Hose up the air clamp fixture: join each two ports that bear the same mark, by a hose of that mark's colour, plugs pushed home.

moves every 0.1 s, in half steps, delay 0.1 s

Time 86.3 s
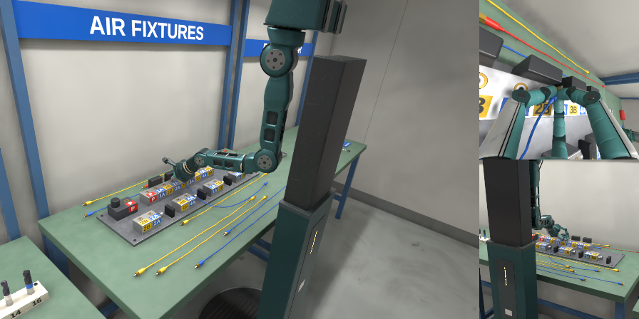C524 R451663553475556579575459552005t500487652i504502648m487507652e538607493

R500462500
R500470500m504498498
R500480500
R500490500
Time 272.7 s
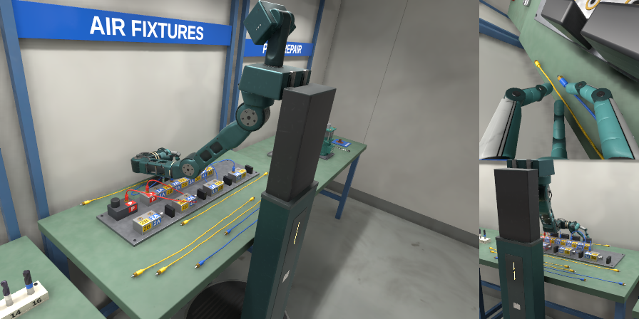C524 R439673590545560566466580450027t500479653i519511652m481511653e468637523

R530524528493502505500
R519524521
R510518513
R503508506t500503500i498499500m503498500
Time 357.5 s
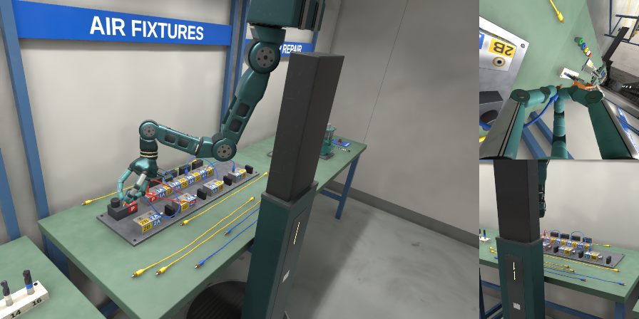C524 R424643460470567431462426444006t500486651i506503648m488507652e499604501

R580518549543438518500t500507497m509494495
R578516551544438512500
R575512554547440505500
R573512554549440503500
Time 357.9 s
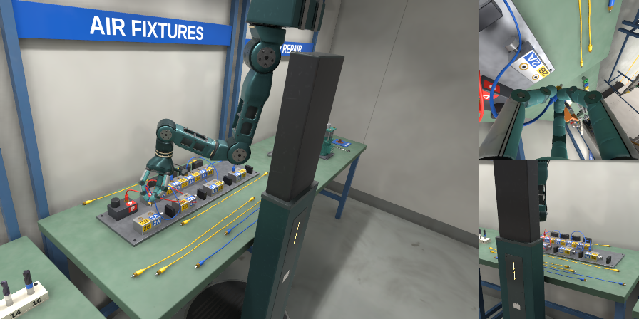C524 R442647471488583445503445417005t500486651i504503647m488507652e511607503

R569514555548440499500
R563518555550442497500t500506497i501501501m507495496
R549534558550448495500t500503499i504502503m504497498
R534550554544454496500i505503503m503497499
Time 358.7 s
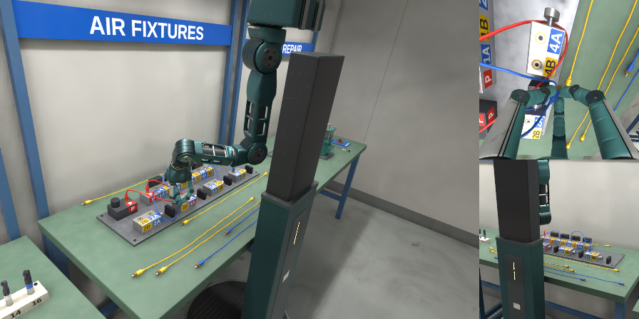C524 R461662493511599501561494421010t500486652i509505650m487507652e525607508

R494516499t500503498i501500500m503497498
R496508499t500503499i499500500m505497498
hold
R500500500
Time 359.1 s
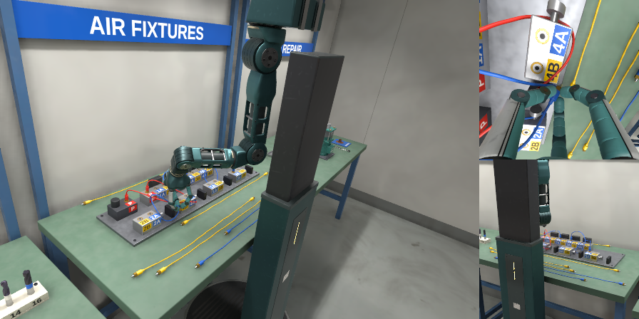C524 R460667493511599501562495422010t500486652i509505650m487507652e525607507

hold
hold
hold
R496502499i501500500
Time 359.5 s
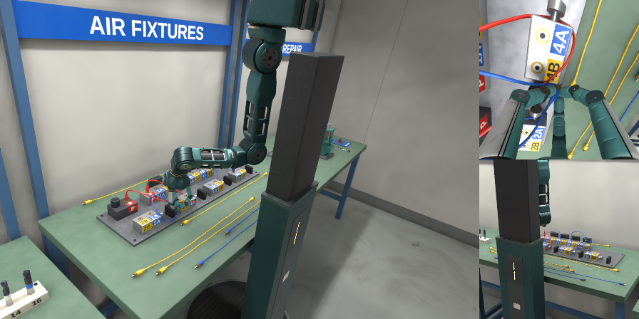C524 R460667493510599501562495422009t500485653i509505650m488507652e525607507

R493504497
R492504497
R492504499
R492506499
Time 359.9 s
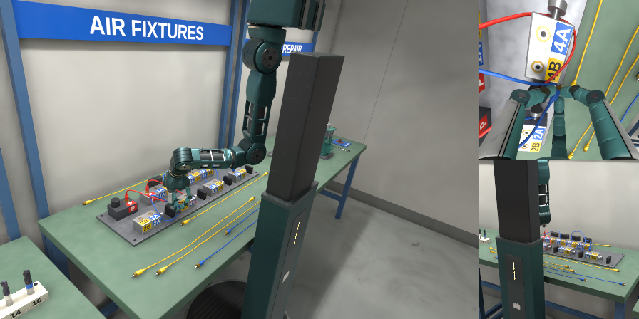C524 R460668493511599501562495422009t500485652i509505650m488507652e524607507

R490508497i500500501m503498499
R488508498i501500501
R486508498t500503499
Rm503498499
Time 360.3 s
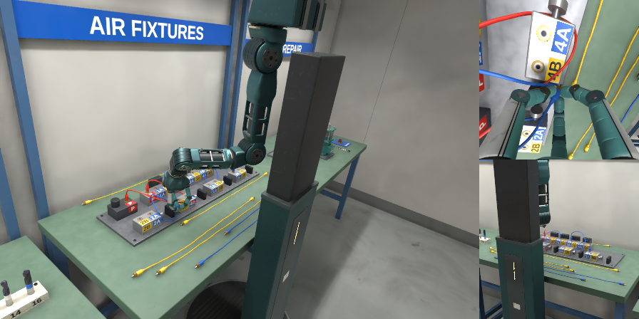C524 R459668493511599502562495422010t500486652i510506651m488507652e523607507

Rt500502499
Rt500502499
hold
hold
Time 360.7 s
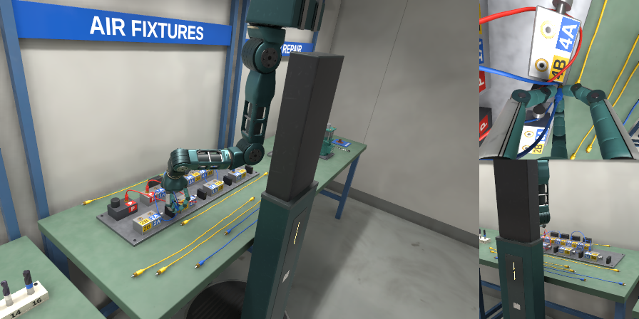C524 R458669493511599501562495421011t500487652i513507652m488507652e522607506

hold
Rt500504499i495497498m505497498
Rt500511495i487492492m513492492
Rt500518490i477487484m523487484
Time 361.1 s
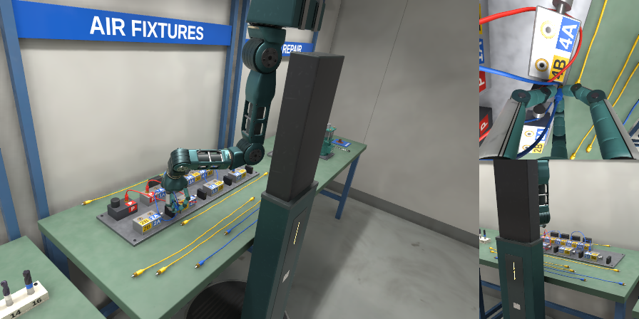C524 R458669493510599501562495421010t500487652i512507652m489507652e522607506

Rt500522486i473484479m527484479
R502500500m526485480
Rt500521487
R504496499
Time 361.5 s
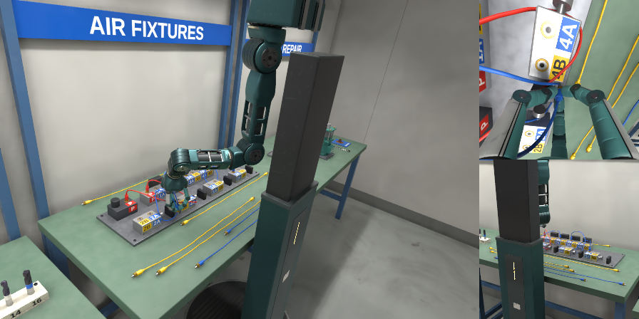C524 R458669493510599501562495421007t500489651i511506651m490506651e522607506

R512482500
R518464501
R515434494498498502500
R501410480497498507500
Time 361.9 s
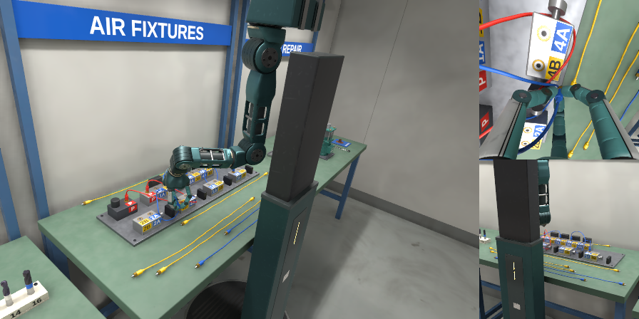C524 R460665493510599501562495421007t500489651i511506651m490506651e524607507

R465406457496500517500t500522486i472484478m527485478
R430420439493500523500t500525484i469482474m530483475
R404462441494500527500t500527481i466480469m533481470
R399508456496500525500t500529480i465480468m534480469
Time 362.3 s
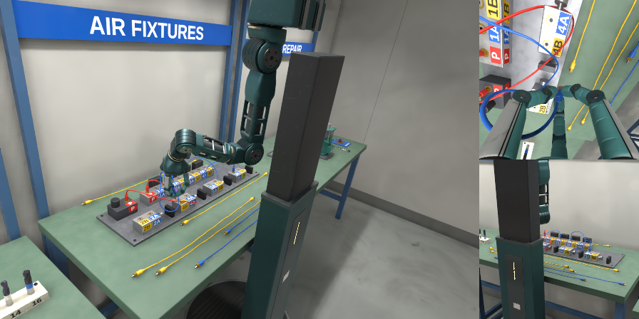C524 R454647485499600498563499422006t500489651i511506651m490506651e520607505

R420542475499500518500t500526482i468481472m531482473
R450558491500502512500t500529480i465480468m534480468
R480554501
R494538501
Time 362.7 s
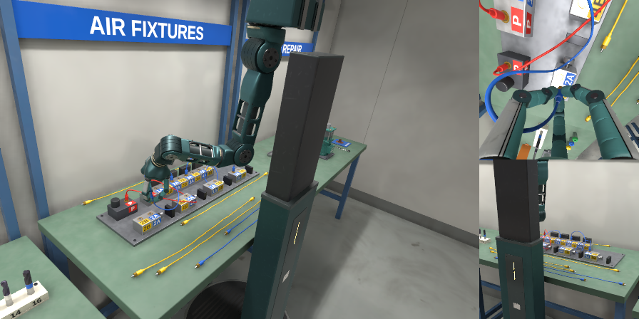C524 R437653478486599497562506422006t500489651i511506651m491505651e512607500

R500520500
R502510500t500524484i470483475m530483475
Rt500520487i474485480m525485480
hold
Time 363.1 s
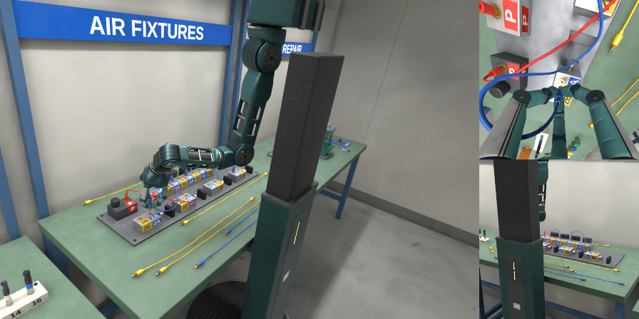C524 R436659478485599497562507422006t500489651i511506651m491505651e512607500

R500500502
hold
hold
hold
R500506500498500502500
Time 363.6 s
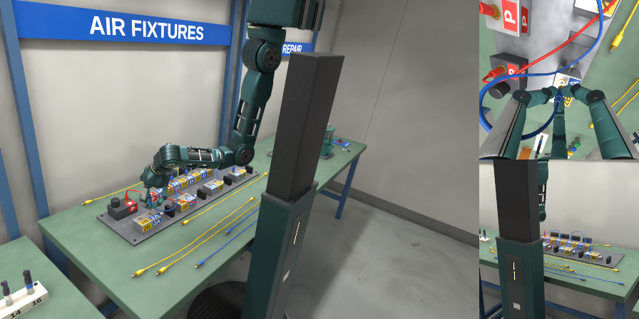C524 R436659478485599497562507422006t500489651i511506651m490506651e512607500

R500512502496500503500
R500512502
R500510502498500500500
R500508500
